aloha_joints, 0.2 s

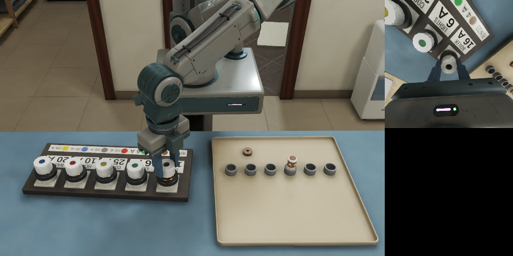R joints -43 53 -76 110 57 67 81, 524 -69 83, 0 0 -100, -69 72 0, 37. Torso joints 473. Base. Camera 1145 -11 710, -77 0 -64, 1 100 -1
[-0.750, 0.920, -1.318, 1.925, 0.998, 1.164, 1.408, 0.34, 0.473, 0.000, 0.000, 0.000]

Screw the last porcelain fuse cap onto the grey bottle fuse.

[-0.772, 1.000, -1.392, 1.926, 1.072, 1.236, 1.866, 0.00, 0.472, 0.000, 0.000, 0.000]
